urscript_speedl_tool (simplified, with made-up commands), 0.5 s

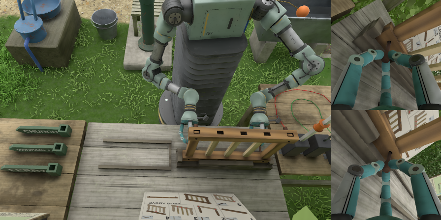R 144 1043 440, -9 25 -96, -87 -49 -5, 11, tips 0 -12 146, 13 7 146, -11 7 146. L 504 1042 433, -12 26 -96, -7 -97 -25, 11, tips 0 13 146, 11 -6 146, -12 -7 146. Base. Camera 1849, 2 86 51, 100 -3 0

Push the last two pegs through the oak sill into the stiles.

right: speedl(in_tool([0.007, 0.002, 0.023, 0.00, 0.00, 0.00]), a=5)
right: rq_move(255)
right: set_thumb([0.000, 0.000, 0.000])
right: set_index([0.000, 0.000, 0.000])
right: set_middle([0.000, 0.000, 0.000])
left: speedl(in_tool([0.003, 0.006, 0.024, 0.00, 0.00, 0.00]), a=5)
left: rq_move(255)
left: set_thumb([0.000, 0.000, 0.000])
left: set_index([0.000, 0.000, 0.000])
left: set_middle([0.000, 0.000, 0.000])
set_base([0.000, 0.000, 0.000])
